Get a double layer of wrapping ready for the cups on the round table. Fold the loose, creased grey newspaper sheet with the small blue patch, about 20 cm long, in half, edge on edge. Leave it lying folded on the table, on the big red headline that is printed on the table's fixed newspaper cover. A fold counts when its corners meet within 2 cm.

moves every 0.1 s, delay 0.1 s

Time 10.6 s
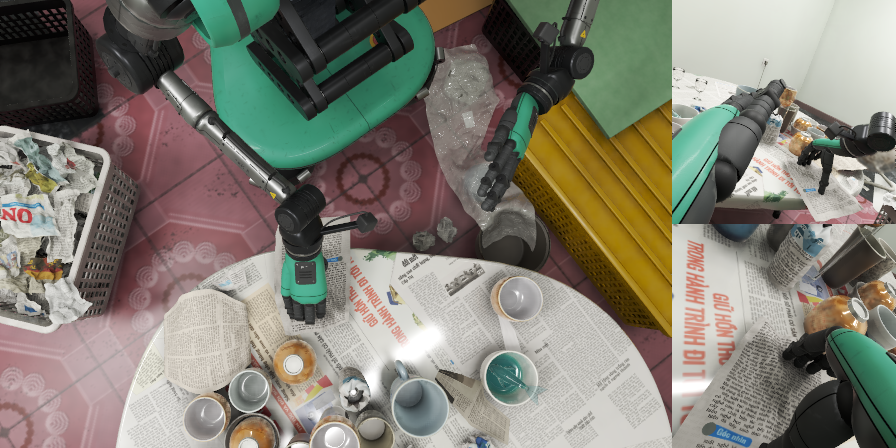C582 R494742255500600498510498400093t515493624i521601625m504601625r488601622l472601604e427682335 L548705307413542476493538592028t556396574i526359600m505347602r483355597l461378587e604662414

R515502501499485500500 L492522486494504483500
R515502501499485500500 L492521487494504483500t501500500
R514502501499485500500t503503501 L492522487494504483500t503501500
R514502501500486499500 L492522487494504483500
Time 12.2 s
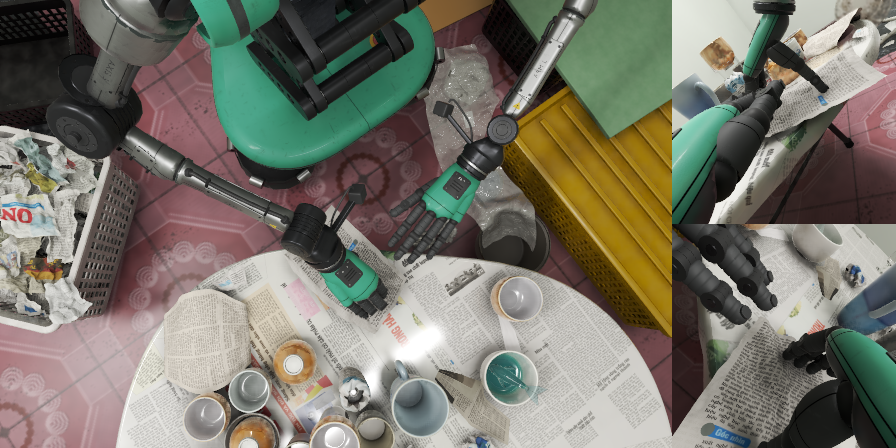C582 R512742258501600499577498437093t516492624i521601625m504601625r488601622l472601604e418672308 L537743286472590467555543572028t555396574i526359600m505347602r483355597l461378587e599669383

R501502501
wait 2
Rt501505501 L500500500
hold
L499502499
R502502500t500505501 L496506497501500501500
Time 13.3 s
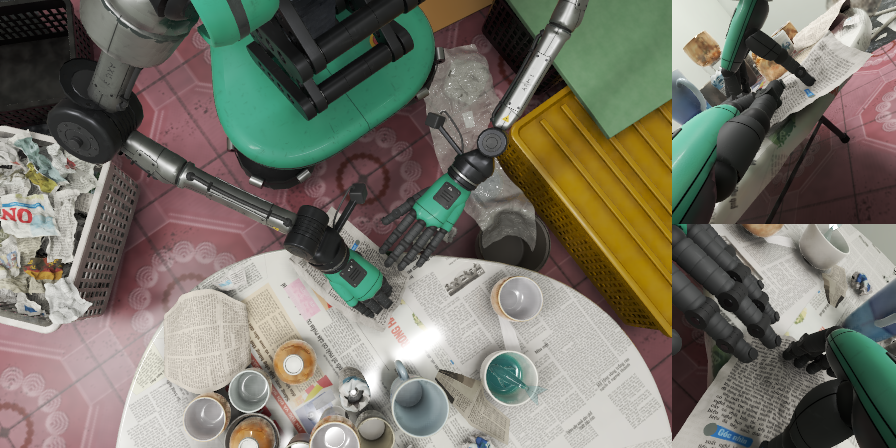C582 R514742258502600499578498438092t514493624i521601625m504601625r488601622l472601604e419673307 L534749282471591470556541571028t555396574i526359600m505347602r483355597l461378587e592673378

R506502500 L494515493502500502500
R504502500 L496513495
R503502500 L497512497
L498509498
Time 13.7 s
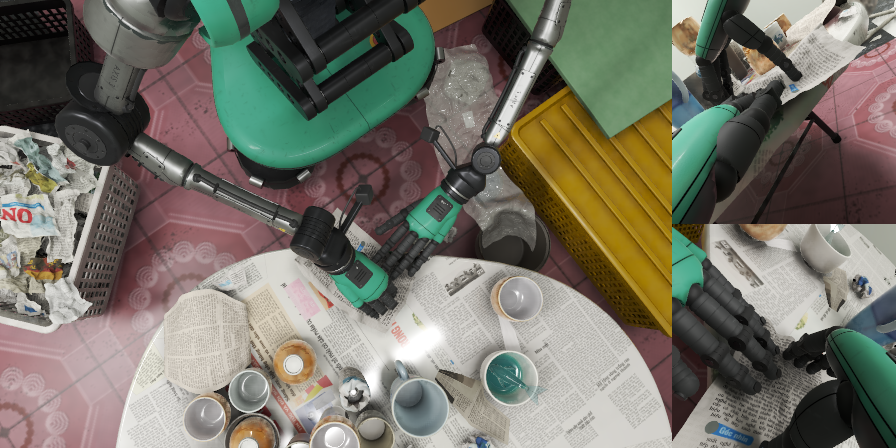C582 R516742258502600499578498438092t514494624i521601625m504601625r488601622l472601604e421674307 L531755280468591473556541572028t555396574i526359600m505347602r483355597l461378587e585677375

Rt503504501 L499507499
L499503499
Rt503503501
Ll499498497
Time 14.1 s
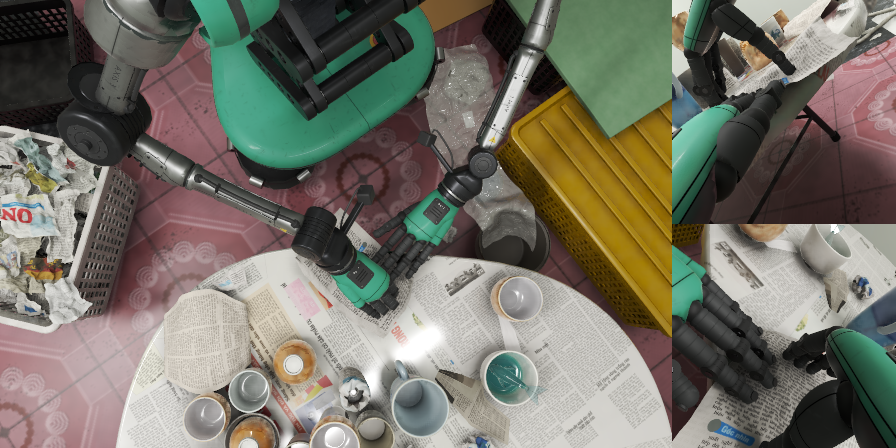C582 R516742258502600498578498438092t514494624i521601625m504601625r488601622l472601604e421674307 L531757280469591473556541572028t555396574i526359600m505347602r483355597l461378586e584678375

Lr500501501
Ll499498496
R500502501t502503500i500498500m500498500r500499500l500499501 Ll499498496
R498495502498500498500t501507500i500492500m500493500r500493500l500495503 L500502500l500497495
R496487503497501496500t501512500i500488500m500488500r500488500l501490504 Ll500498496
R492479505494502494500t500512500i500488500m500488500r500488500l500490504 L500502500l500498496
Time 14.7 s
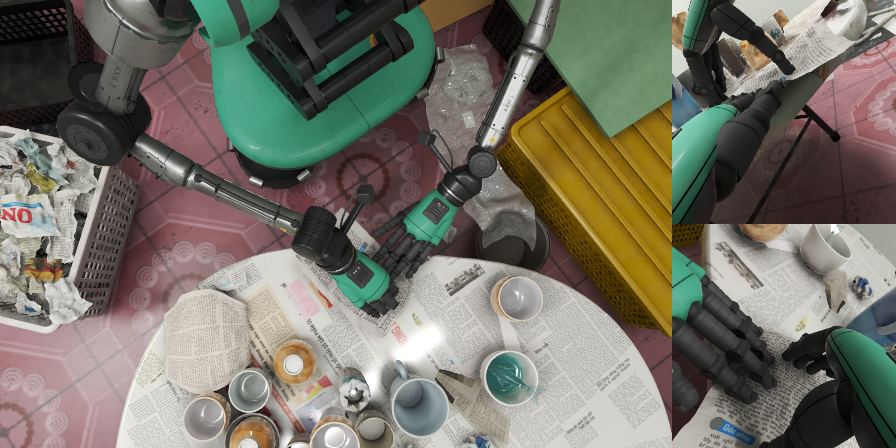C582 R516740258503600497578496438082t515498625i521595625m504596625r488596622l472597606e419673308 L531758280469591473556541572029t555396574i526359600m505347602r483355597l460377585e583678375

R488476509493502492500t500511500i500488500m500488500r500488500l500492502 Li500499498r499501501l500498495
R483478514491501489500t500511500i500488500m500488500r500488500l500492501 Li500499498l500497494
R480482517490501488500t500501500i500499500m500499500r500494500l500494500 Li500499497l500496493
R478485519489500487500t500505500i500498500m500499500r500495500l500493500 Li500498496l499496491
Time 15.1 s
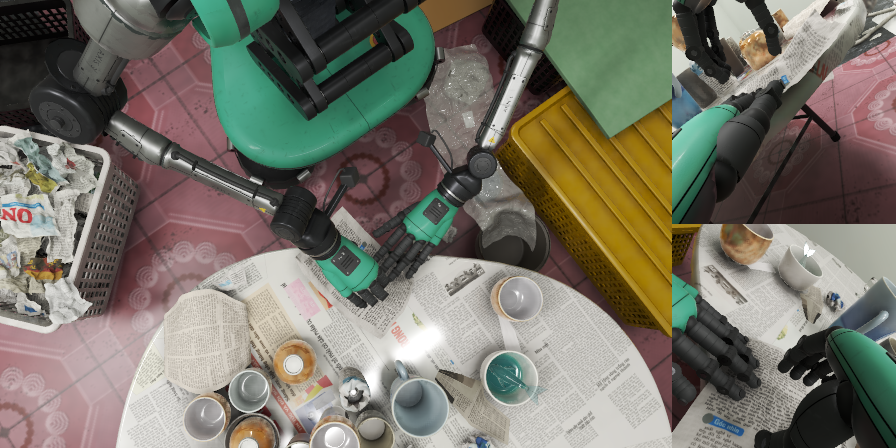C582 R511731262516598487575480437052t515513625i521579625m504581625r488580622l473585609e409668320 L531758280468591472556541572029t555396574i526359600m505347602r482355597l460376584e583678375

R478486519488500487500t500501500i500497500m500496500r500497500l500498500 Ll499496491
R477489520488500487500t500503500m500495500l500497500 Li501498495l500500499
R476493521488500487500t500499500i500499500m500499500l500498500 Li500499499l501504507
R476500521488500487500t500505500i500498500m500500499 Li500500501r500501502
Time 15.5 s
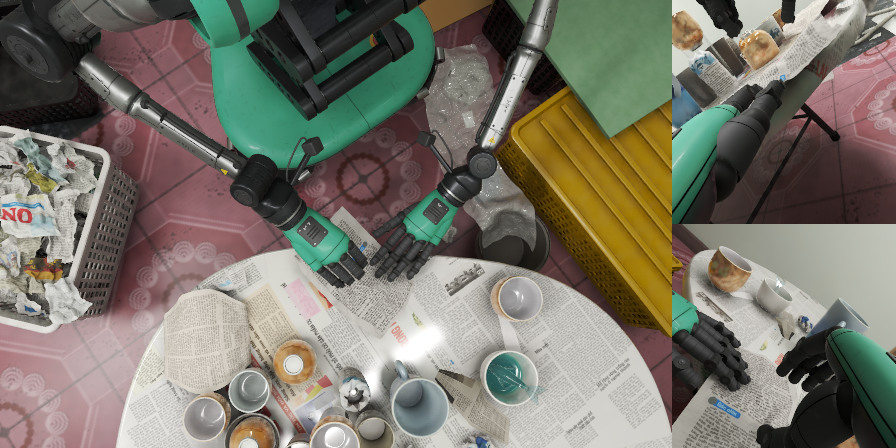C582 R503726269533590472569457442048t515514625i521577625m504578625r488577622l472580609e404662342 L531758280468591472556541572030t555396574i527356595m505346602r482355597l459372577e583678375

R476507520488500487500t500501500i500499500m500499500
R477513519489500487500t500501500m500499500 Lr500502502
R478516519489500487500t500505499i500497499m500497500 Lr500501501l500501501
R483520515490500488500t500501500i501500500m500499500 Lr500502502
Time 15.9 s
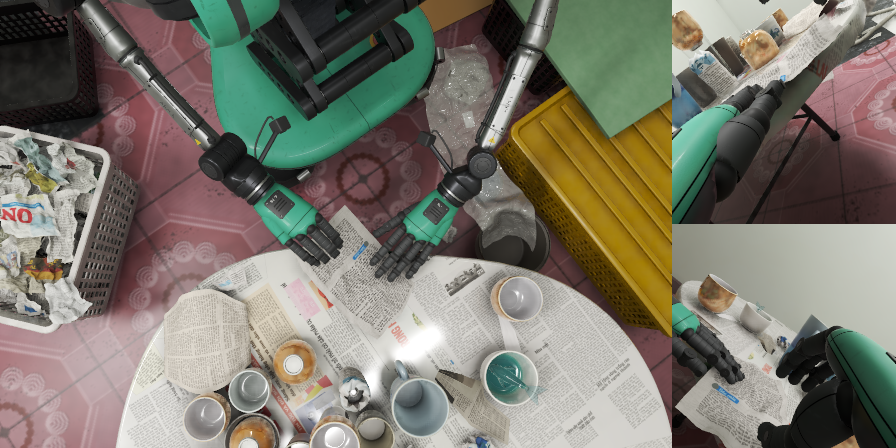C582 R495727275547579461561439450046t515516625i521576625m504578625r488577622l472579609e408660356 L531758280469591472556541572030t555396574i527357597m505346602r482355597l460377584e583678375

R488523511491500489500i500501500m500499500
R494522506492500491500
R497520503494500493500 Lr500502502
R499513501497500496500
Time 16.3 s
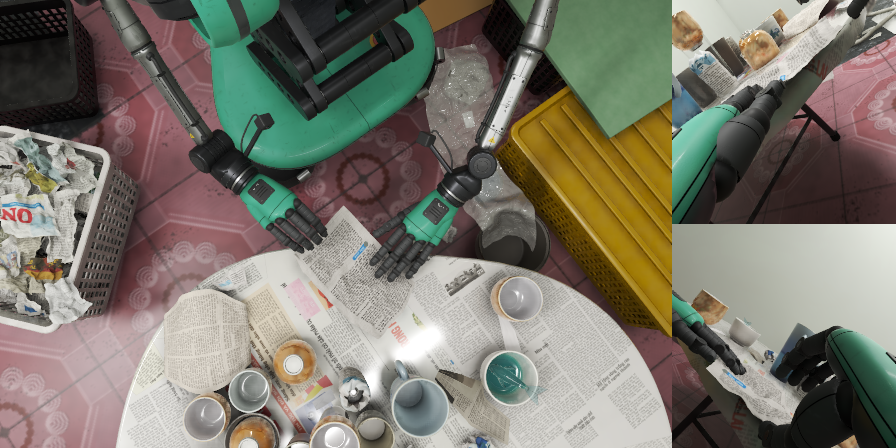C582 R490736280559564451549423460044t515517625i521576625m504576625r488577622l472579609e417667361 L531758280469591472556541572030t555396574i527357597m505346602r482355597l460377585e583678375

hold
R500501500500500500500
R500500500
hold
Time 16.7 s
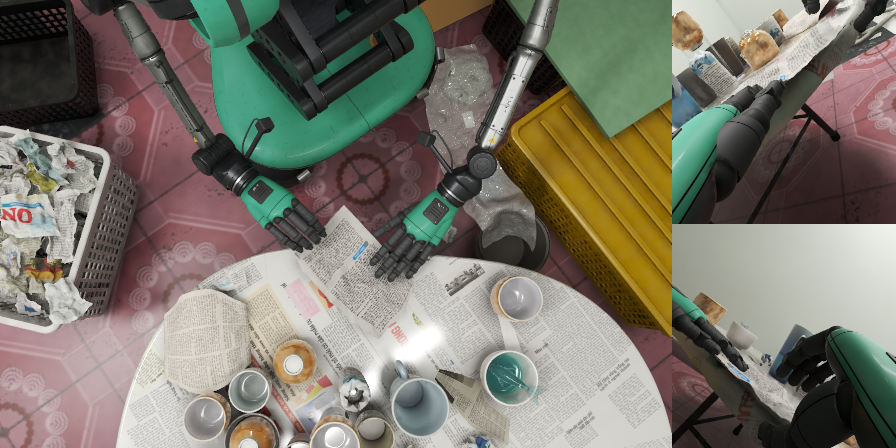C582 R490738280561561449547421461044t515517625i521576625m504576625r488577622l472579609e418668360 L531758280469591472556541572030t555396574i527357597m505346602r482355597l460377585e583678375

Rt500501500r500499500
R502503500500502500500t500506500i500495500m500495500r500495500l500495500 Lr500503503
R505507499500503500500r500495500e506505499 L500502500
R509509497500504500500t500505500m500495500r500495500l500495500e508507498
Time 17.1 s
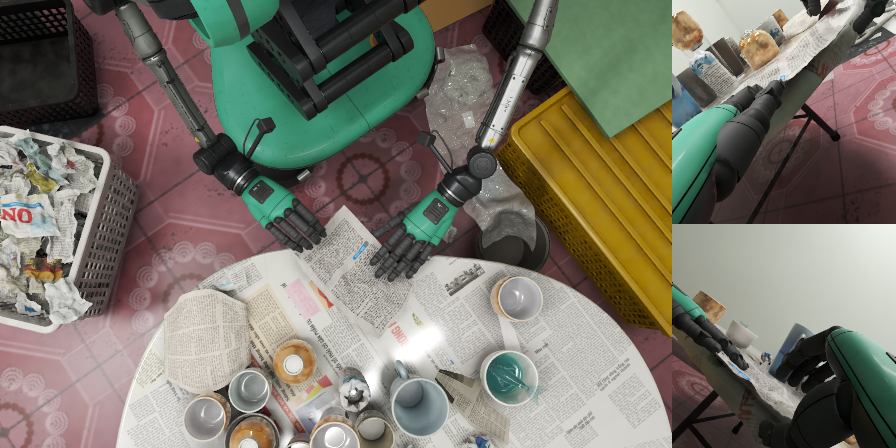C582 R491739280560561448546421460037t515521625i521573625m504573625r488573622l472575609e420669360 L531758280469591472556541572030t555396574i527357597m505346602r482355597l460377585e583678375

R511507495500505500500t500505500i500495500m500495500r500495500l500495500e508507498 L500503500
R511504496500505500500t500505500m500495500r500495500l500495500e508506500
R509501496t500505500i500495500m500495500r500495500l500495500e505504500 Lm499501501
R505500497500502500500t500505500i500495500m500495500r500495500l500495500e501502498
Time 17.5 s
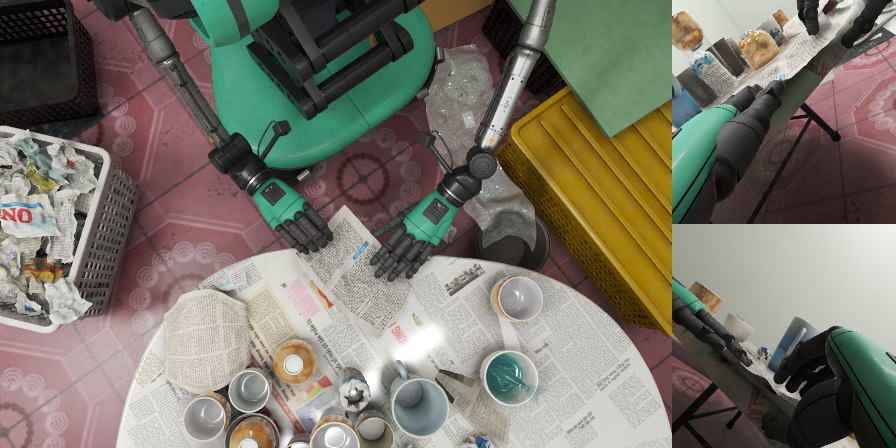C582 R495741278557561445544421457026t515527625i521568625m504567625r488567622l472569609e423672359 L531758279468591472556542572030t555396574i527357597m505346601r482354596l460377585e582679375

R502499498t500505500i500495500m500495500r500495500l500495500e497500497 Lr500504504
Rt499505500i500495500m500495500r500495500l500495500e496499496 Lr500504505
Rt499505500i500495500m500495500r500495500l500495500
Rt500506500i500495500m500495500r500495500l500495500e495499496
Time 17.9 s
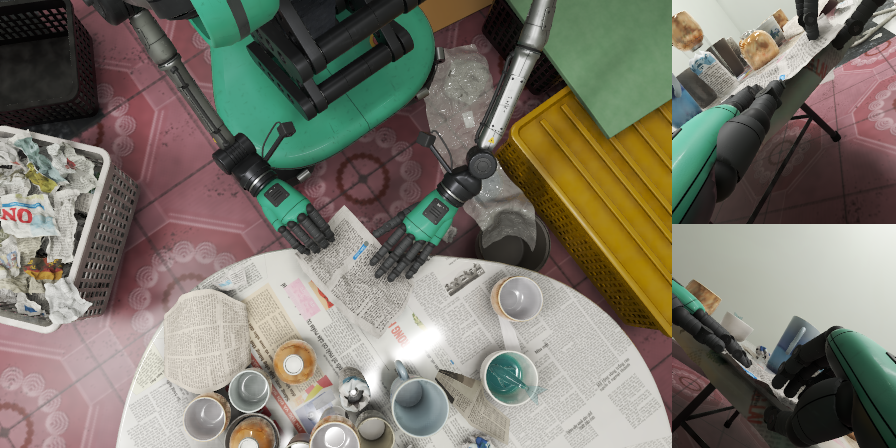C582 R495741277556561444543421457014t515533625i521561625m504561625r488561622l472563609e422672358 L531758279468591472556542572030t555396574i527357597m504346601r482354597l460377585e582679375

R500499500t500506500i500495500m500495500r500495500l500495500 Ll500501501
Rt500506500i500495500m500495500r500495500l500495500
Rt500506500i500495500m500495500r500495500l500495500 Lm499501502r500505505
Rt500506500i500495500m500495500r500494500l500495500 Lr500505505
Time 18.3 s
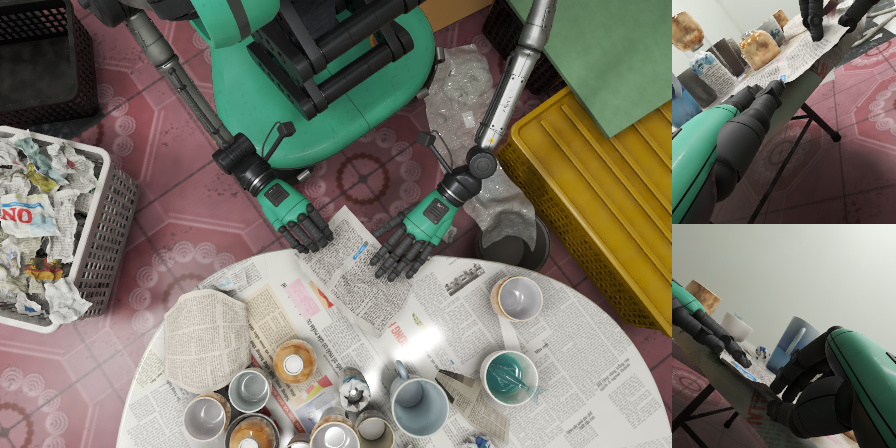C582 R495741277556561444543421457000t515540625i521555626m504554625r488554622l472557609e420671357 L531758279468591472556542572030t555396574i527357597m504346602r482355597l460377585e582679375

Rt500507500i500494500m500495500r500494500l500494500 Ll500500501
Ri500494499m500494500r500494500l500494500 Lm500501500
Rt500507498i500493498m500494499 L500502501m500499499r500505506
Rt500512497i500493498m500495498 Lm500501500
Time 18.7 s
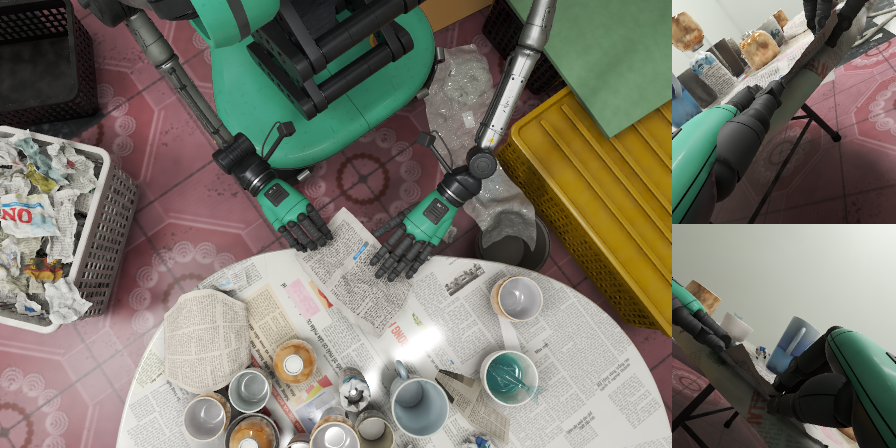C582 R495741277556561444543421457000t515540626i521552626m504551627r488548622l472550609e420671357 L531758279468591472556542572030t555396574i527357597m504346602r482355597l460377585e582679375

Rt501518494i499490496m500495497
Rt501522493i498488496m501494497 Lm501501501
hold
Rt502520493 Ll500500499
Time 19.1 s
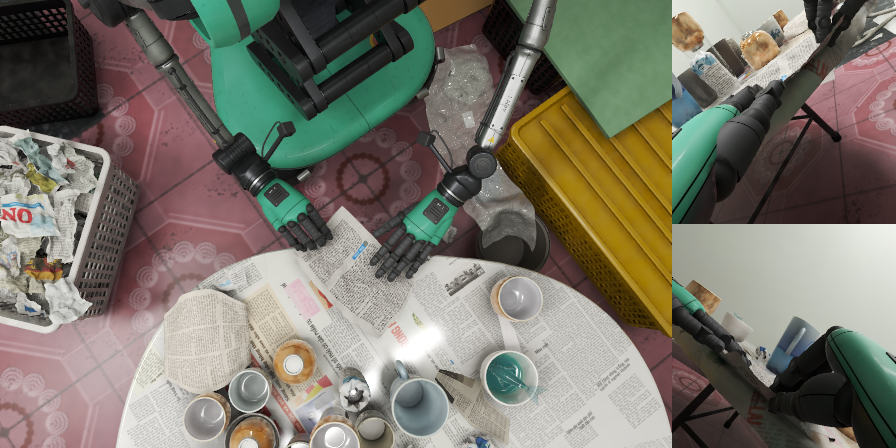C582 R495741277556561444543421457000t514543626i521552626m504550626r488547622l472549609e420671357 L531758280468590472556542572030t555396574i527357597m504347602r482355597l460377585e582679376

Rm500494497
L500500500500500500500l500500499
Ll500501500
hold
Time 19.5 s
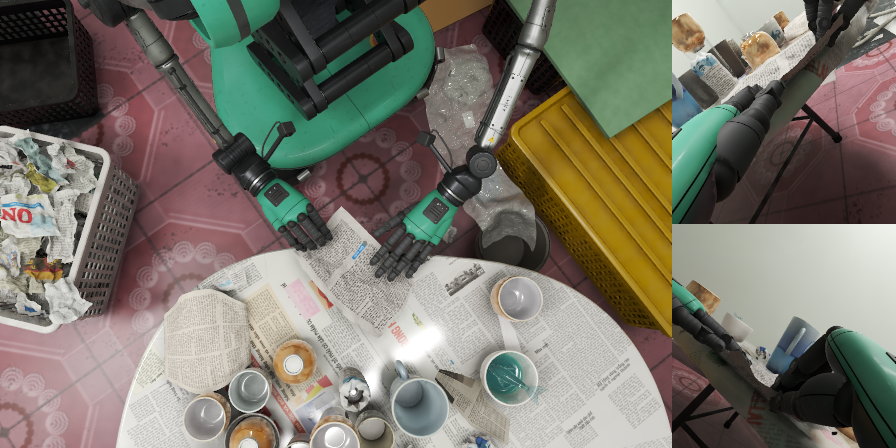C582 R495741277556561444543421457000t514543626i520552626m504550626r488547622l472549609e420671357 L531758279468590471555543571029t555396574i527357597m505347602r483356599l460379587e582679376

Ll500500499
Ll500497495
Lr500503503l500500497
Lr500503502l499496493
R501496499502500502500
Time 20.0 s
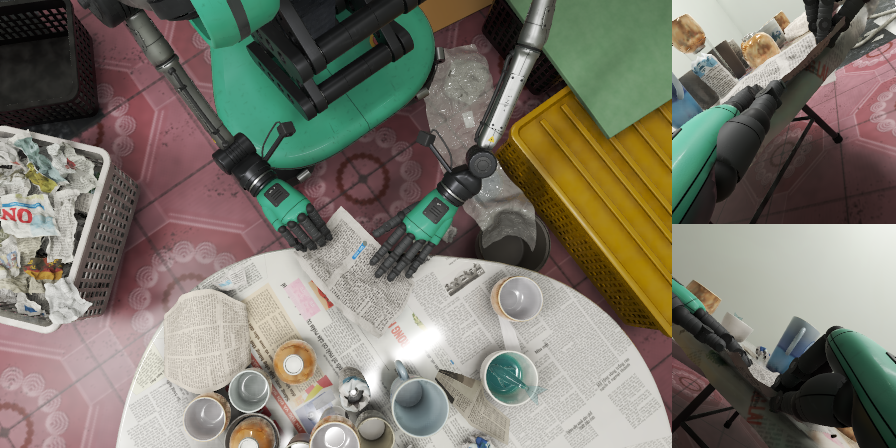C582 R495741277556561444543421457000t514543626i520552626m504550626r488547622l472549609e420671357 L531758279468590471555543571029t555396574i527357597m505347602r483356599l460378586e582679376

R502492497504499504500 L500501500501499500500l500499500
R503486495506499506500 L500501501r499503503
R503483494508498508500 L499501501501498500500r499502503
R504482493510498509500 L499501501
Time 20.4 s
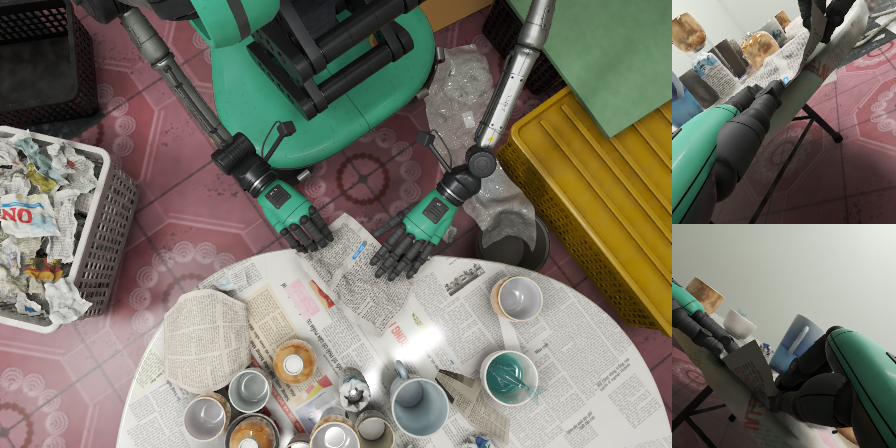C582 R496738276553568449549427453000t514543625i520552626m504550626r488547622l472549609e416668358 L531758280468590471555543572029t555396574i527357597m505347602r482356598l460376584e582679376

R505482492510498510500 L499501501501498500500
R507483491510498511500 L499501502501498500500
R508484491510498511500 L499501502500498500500
R508485490511498511500 L499501501500498499500r500503503
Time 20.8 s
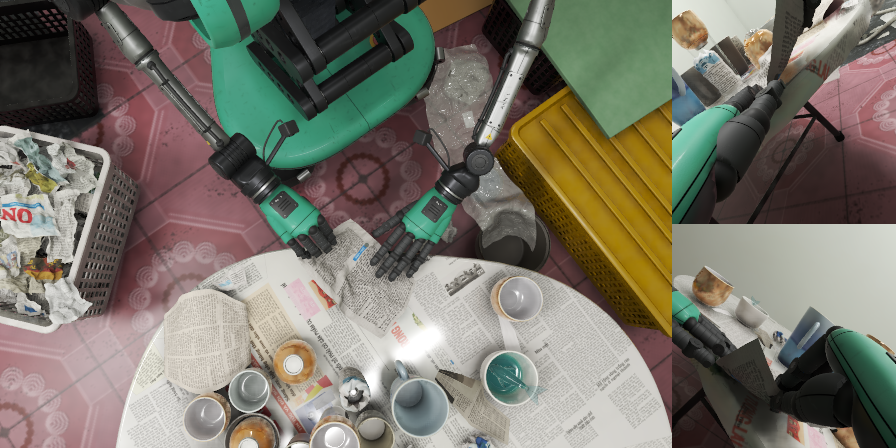C582 R498731273543581461560442445000t514544625i520553626m504550626r488547622l472549609e410664354 L530758280469590470552542574029t555396574i527357597m505347602r482355598l460377585e582680378

R509485490511499511500 L498501501501498499500
R510486489511498512500 L499500501501498500500
R511488489511498512500 L499500501
R512490488511498512500 L499501501501498500500r501502502
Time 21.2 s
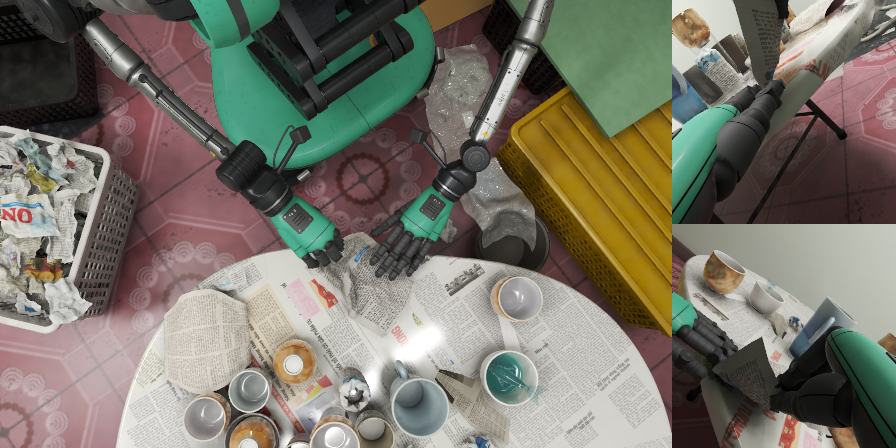C582 R501726270529592475570461439000t514544625i520553626m504550626r488547622l472549609e406664341 L530758281470590469550543575029t555396574i527357597m505347602r482356598l460377585e583680378

R513491488511498512500
R513492488510498513500 L499501501500498500500
R513493488511498513500 L499501501500498500500
R513494488511498513500 L498500501501498500500
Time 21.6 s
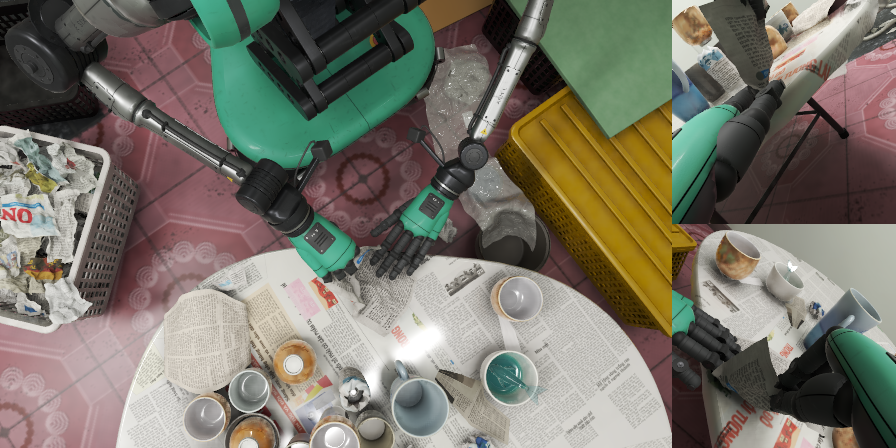C582 R506723266513599489576483437000t514544625i520553626m504550627r488547622l472549609e408668324 L530758281471590468548543576029t555396574i527357597m505347602r482355597l460377585e582680379

R513495487511498513500 L498500501501498500500
R514497487511498513500
R515499488511498513500 L499501501500498500500
R515500488511498513500 L499501501
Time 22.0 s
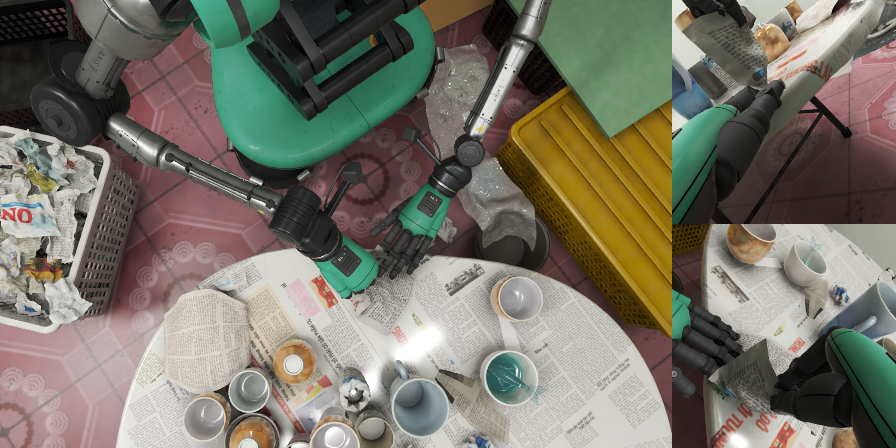C582 R511722261494600504578507438000t514544625i520553626m504551627r488547622l472549609e419672307 L529758281471590468547542578030t555396574i526356597m505347602r482356598l460377585e583680380

R514501489511498514500 L499501501500498500500
R514502489511499514500
R514504489511499514500 Lr500501502
R514505490511500513500
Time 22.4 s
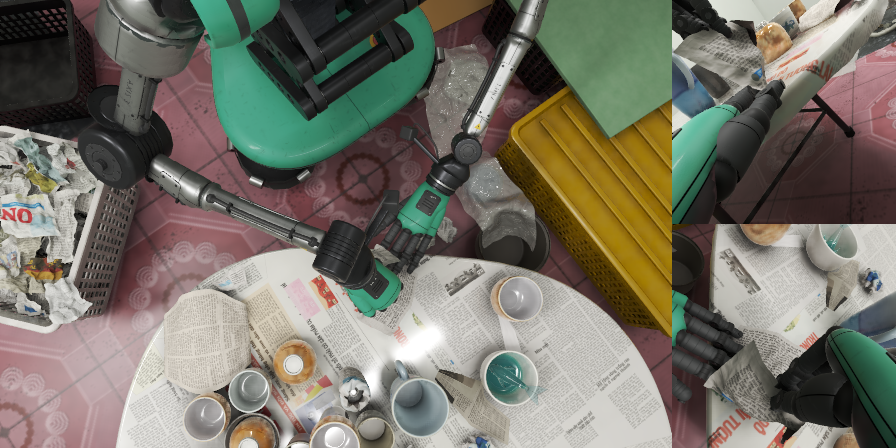C582 R516723258475595519576532443000t514545625i520553626m504551627r488547622l472549609e435676295 L529758281472590467545543579030t555396574i526356596m505347602r483356598l460377585e582681381

R514506490510500513500 Li501501501
R512506491509500512500
R510506493508500511500
R506504496505500507500
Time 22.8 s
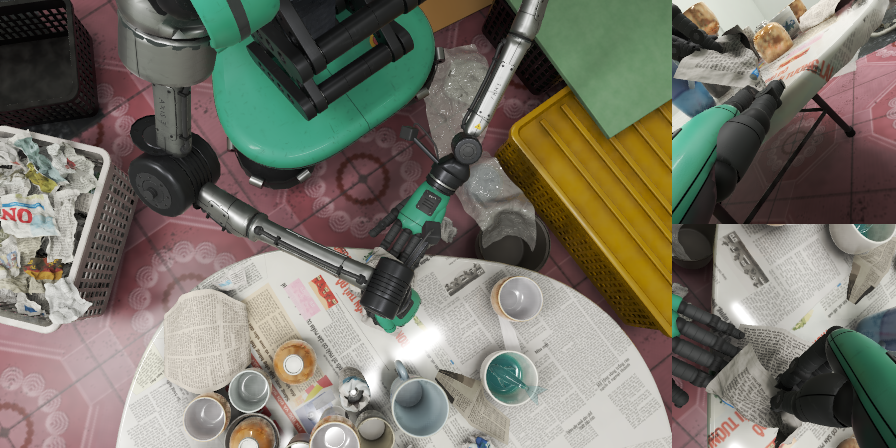C582 R520725254458585532568552449000t514545625i520553626m504551627r488547622l472549609e450676288 L529758281472590467545543579029t555396574i527357597m505347602r483355598l460377585e582681381

hold
hold
L499500501501500499500
hold
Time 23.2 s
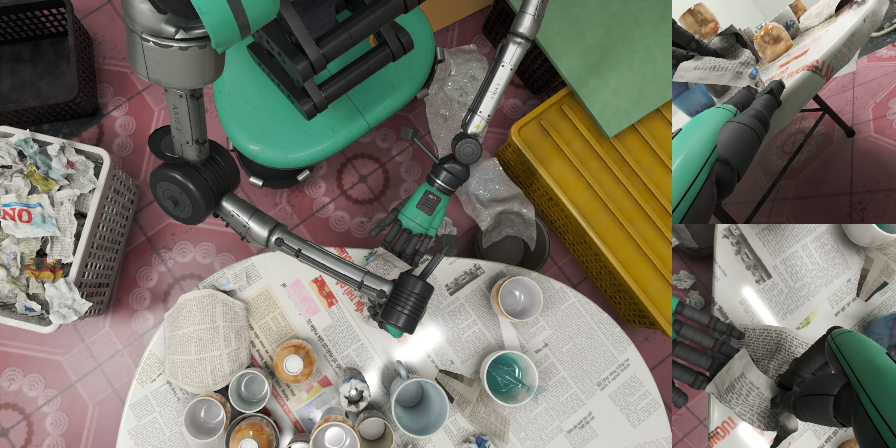C582 R521726254454582534566557451000t514545625i520553626m504551627r488547622l472549609e452676287 L529758281472590467545543579029t555396574i527357597m505347602r483355598l460377585e582681381

L500501500
hold
Rm501503500r500503500l500503500 Li500500501r499502501
hold
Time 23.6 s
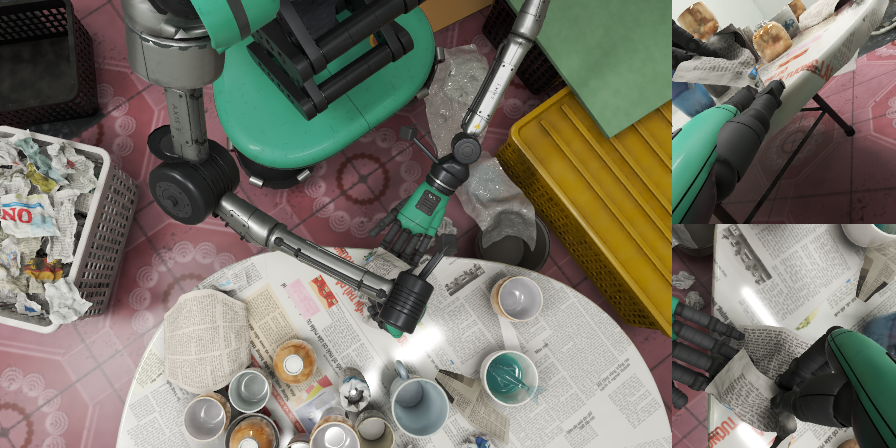C582 R521726254454582534566557450000t514545625i520553626m504551627r488547622l472549609e452676287 L529758281472590467545542579030t555396574i527357597m505347602r483355598l460377585e583680380

Rm501503500r500503500
Rm500503500r500503500l500503500
Rm500503500r501503500l499503500
Rm500503500r501503500l499504501 Li500500499
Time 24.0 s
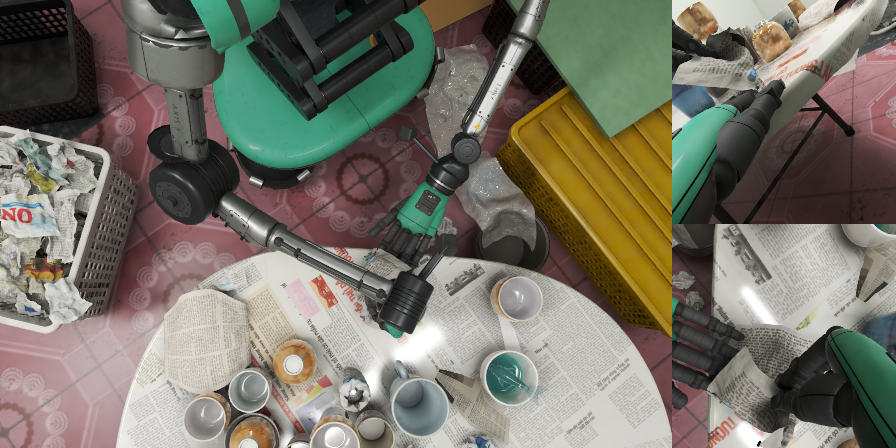C582 R521726254454582534566557450000t513545625i520553626m504556627r488551622l472553609e452676287 L529758281473590467545542579030t555396574i527356597m504346602r482355597l460377585e583680380

Rm500503500r501503500l499505501
Rm500503500r501503500l499505501
Rm500503500r500503500 Li500500499
Rm500503500r500503500l500504500 Lr500501502
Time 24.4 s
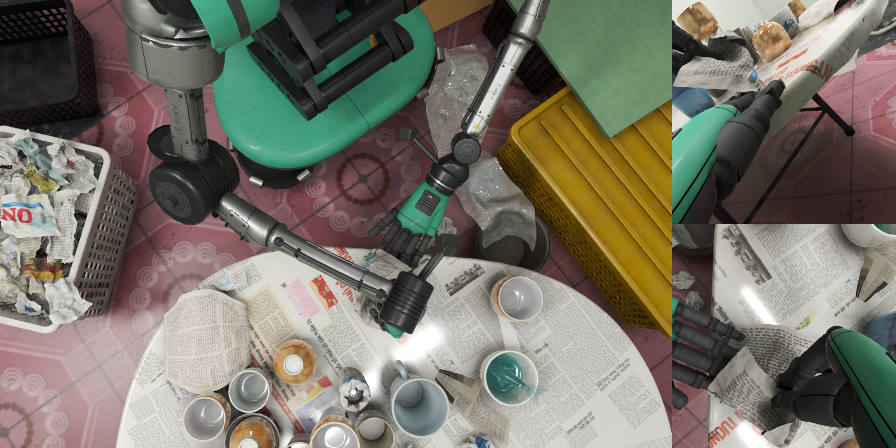C582 R521726254454582534566557450000t513546625i520553626m504561627r489555622l471559610e452676287 L529758281473590467545542579029t555396574i526358599m504347602r482356597l460377585e583680380

Rm500503500r500503500l500504500 Li500500498
Rm500503500r500503500l500504500 Li500500497
Rm500503500r500503500l500505500
Rm500503500r500503500l500505500 Li501497493
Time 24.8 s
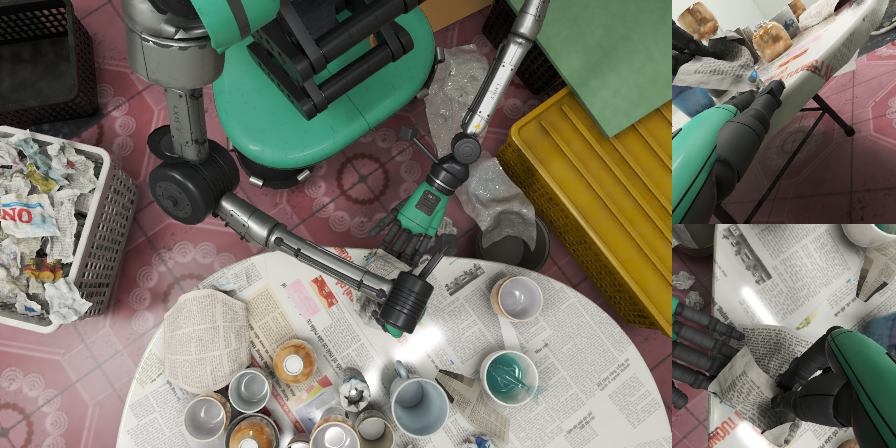C582 R521726254454582534566557450000t513546625i520553626m504564627r489559622l471564610e452676287 L529758281472590467545542579029t555396574i526358597m505347602r482355597l460377585e583680380

Rm500503499r500503500l500505500 Li501497495
Rm500503499r500503500l500505500 Li501497497
Rr500503500l500505500 Li500498500
Rt503513495i500490497m500501499r499503499l500505500 Li500499501
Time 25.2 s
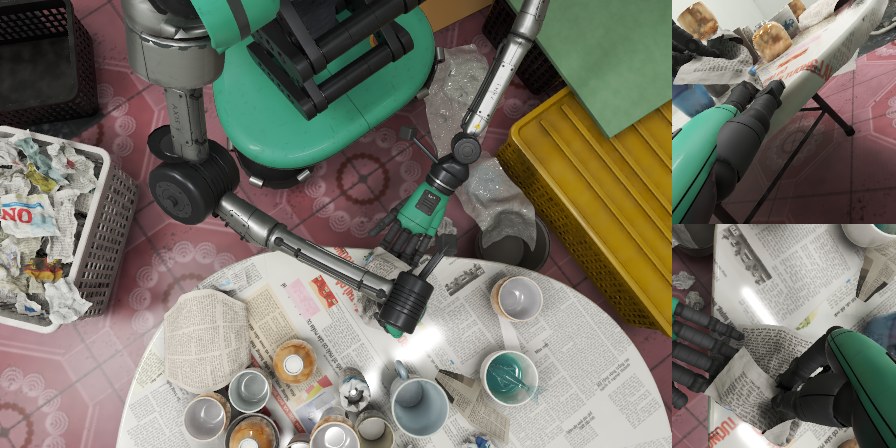C582 R521726254454582534566557450000t513546625i520553626m504568626r489562622l471571610e452676287 L529758281473590467545542579031t555396574i527354592m505346602r482355597l460377585e583680380

Rt501498500i501503501m500496500r499503499l501505500 Li500502504m499500500
Rr500503500l501504499 Li500503504
Rt502497500r500505500l501504499
Rt501497500i500503500m500495499l501504499 Lm500501500
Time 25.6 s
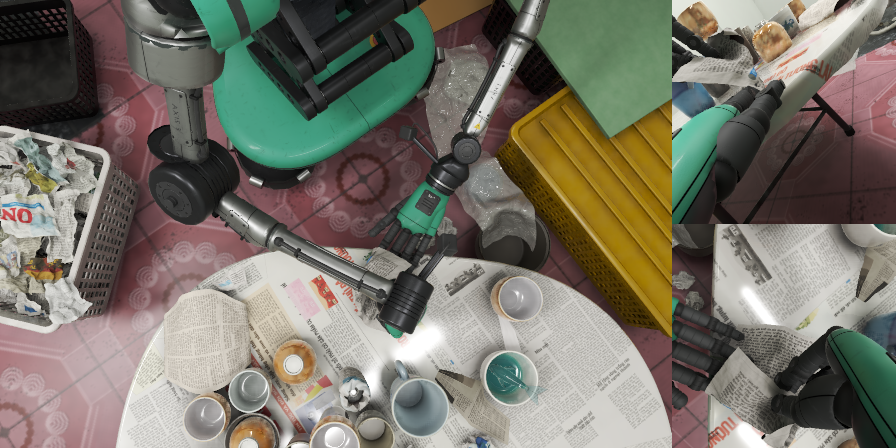C582 R521726254454582534566557450002t514543625i521556627m504564626r488567621l472576610e452676287 L529758281473590467545542579030t555396574i527356596m504346602r482355597l460377585e583680380

Rt500496500i500503501r500504500l501504499 Lr501502502
Rt500496500r500505501
Rt500496500r499505501
Rt500498500i500503501m500499500r499505500
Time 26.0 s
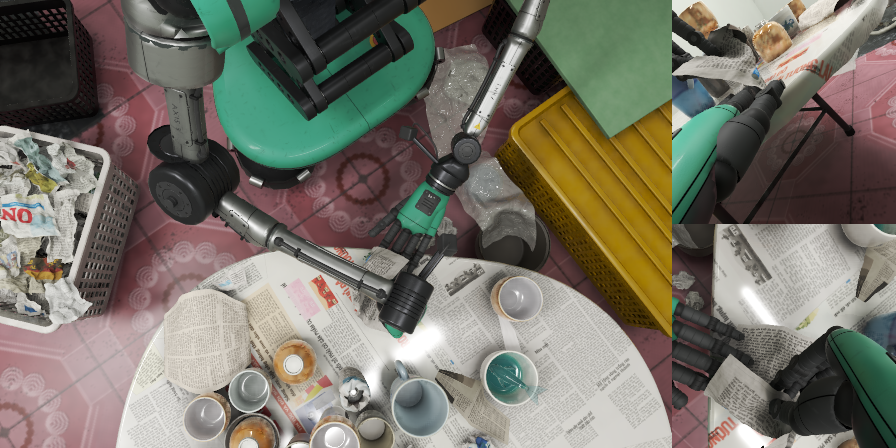C582 R521726254454582534566557450006t514539625i521559628m504560625r488573622l473580609e452676287 L529758281473590467545542579030t555396574i527356596m504347601r482355597l460377585e583680380

Rr499504500
Ri500503500r500504500 Lm500500501
hold
hold
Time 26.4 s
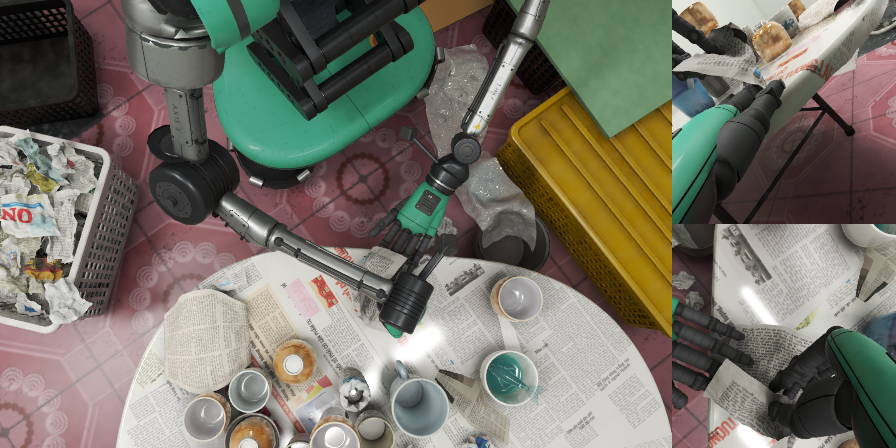C582 R521726254454582534566557450006t514538625i521559628m504560625r487577622l473580609e452676287 L529758281473590467545542579030t555396574i527356596m504346602r482355597l460377585e583680380

Ri500503501
R501499500t501498500i500499499m500498500r500486500l499484501
R502496499t501493500i500504498m500504500l499488500
R503492499t501488500i500510499m500510500r500494500l500494500
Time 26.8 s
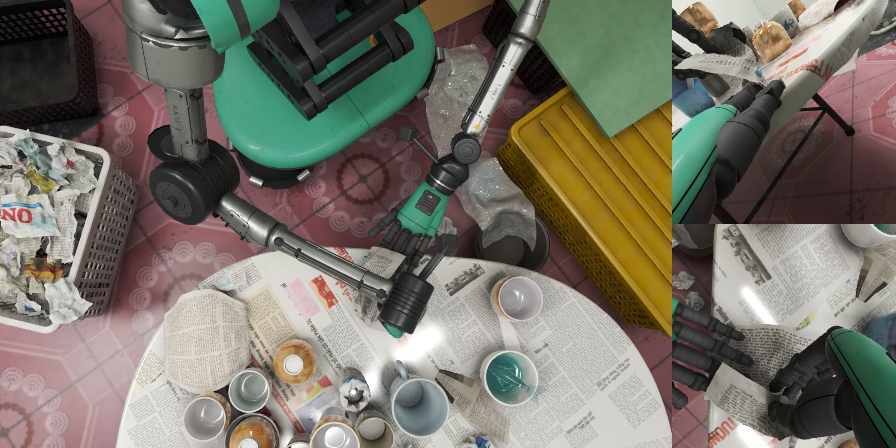C582 R521725254454582534566557450008t514536625i521558627m504559625r487567622l472569610e453676287 L529758281473590467545542579030t555396574i527356596m504346602r483355597l460377585e583680380

R504486498500500499500t501487500i500513499m500512500r500505499l501505500
R504482498499500498500 Lr500502503
R501476499497500496500i500504499
R497473501495500493500r500501500
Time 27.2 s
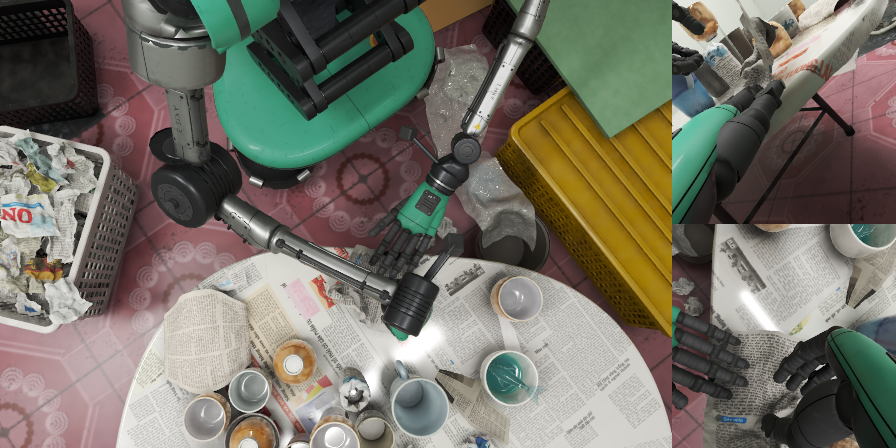C582 R523718253457584532567554449033t515523625i521571626m504571625r487572621l472574610e452675286 L529758281473590467545542579030t555396574i527356596m504347602r482355597l460377585e583680380

R487476504492500490500
R478481507491500488500
R468489511490500487500 Lr500502502
R462495513490500486500
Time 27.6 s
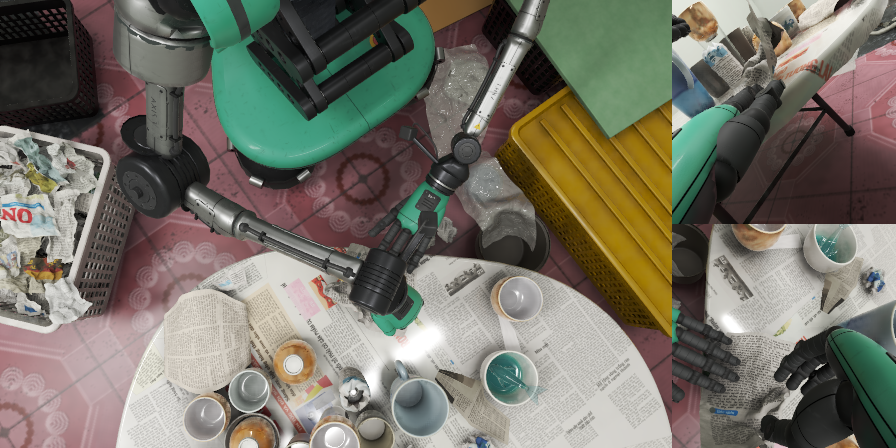C582 R516710255472593521575536444033t515523625i521571625m504571625r487572621l473574610e436674291 L529758281473590467545542579030t555396574i527356596m504347602r482355598l460377585e583680380

R458502516489501486500 Lr500503502
R458506517489501486500e438480551
R459512519490500487500e449482566
R458517519490500487500e459480575
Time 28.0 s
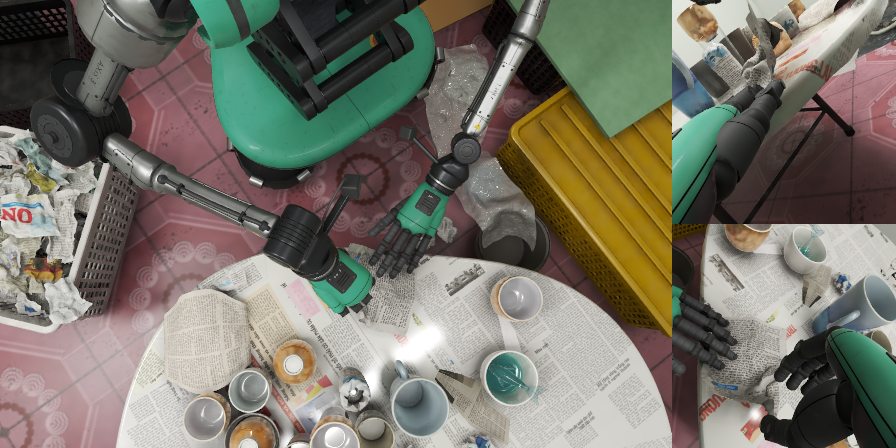C582 R500713261491599507579511440033t515523625i521571625m504571625r487572621l473574610e411667311 L529758281473590467545542579030t555396574i527356596m504347602r482355597l460377585e583681380

R458521521489501487500e467474576 L500500500
R460524522489502488500
R467526523491501490500
R474528523493501491500 Lr500502503
